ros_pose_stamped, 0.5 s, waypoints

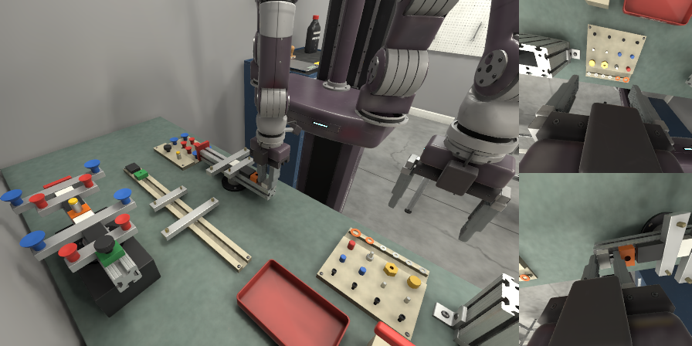R 305 20 85, 0 -1 -100, 1 -100 1, 29. L 320 371 219, 0 1 -100, 0 -100 -1, 94. Base. Camera 710 333 501, -60 -51 -61, -66 75 3
right_pose: {position: {x: 0.3053, y: 0.0198, z: 0.0846}, orientation: {x: 1.000, y: 0.006, z: -0.001, w: 0.003}}
right_gripper: {position: 0.0287}
left_pose: {position: {x: 0.3203, y: 0.3714, z: 0.2185}, orientation: {x: -1.000, y: 0.000, z: -0.001, w: 0.003}}
left_gripper: {position: 0.0940}
base: {forward: 0.0000, left: 0.0000, turn_left: 0.000}

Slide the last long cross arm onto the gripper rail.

right_pose: {position: {x: 0.3652, y: -0.0073, z: 0.1246}, orientation: {x: 1.000, y: 0.005, z: 0.000, w: 0.003}}
right_gripper: {position: 0.0347}
left_pose: {position: {x: 0.3198, y: 0.3710, z: 0.2188}, orientation: {x: -1.000, y: 0.000, z: -0.001, w: 0.004}}
base: {forward: -0.0002, left: 0.0001, turn_left: 0.000}
